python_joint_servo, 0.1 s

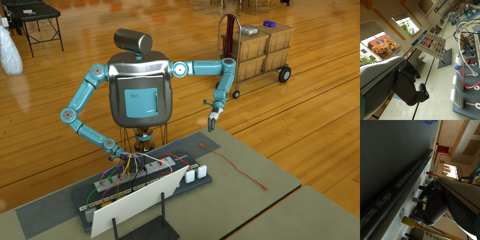R joints 48 40 -89 94 -21 -3 4, 464 -56 58, 80 26 -54, -31 95 2, 0, tips 15 37 105, 18 58 108, 7 45 63. L joints 24 92 -31 120 75 -21 12, 470 350 295, 34 -16 -93, -84 39 -38, 9, tips 18 -30 106, 18 -65 108, 6 -43 74. Torso joints 387. Base. Camera 1822 -25 1244, -84 13 -53, 15 99 0
right.servo_j([0.831, 0.704, -1.552, 1.648, -0.364, -0.045, 0.069])
right.gripper.move(0.000)
right.move_thumb(0.015, 0.037, 0.105)
right.move_index(0.018, 0.058, 0.108)
right.move_middle(0.007, 0.045, 0.063)
left.servo_j([0.413, 1.605, -0.540, 2.087, 1.317, -0.359, 0.206])
left.gripper.move(0.009)
left.move_thumb(0.018, -0.030, 0.106)
left.move_index(0.018, -0.065, 0.108)
left.move_middle(0.006, -0.043, 0.074)
torso.move(0.387)
base.move(0.000, 0.000, 0.000)

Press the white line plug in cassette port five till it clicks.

right.servo_j([0.815, 0.699, -1.545, 1.626, -0.372, -0.036, 0.064])
right.move_thumb(0.020, 0.056, 0.094)
right.move_index(0.023, 0.038, 0.094)
left.servo_j([0.415, 1.598, -0.536, 2.084, 1.317, -0.368, 0.203])
left.move_thumb(0.017, -0.029, 0.106)
left.move_index(0.018, -0.065, 0.107)
left.move_middle(0.006, -0.044, 0.074)
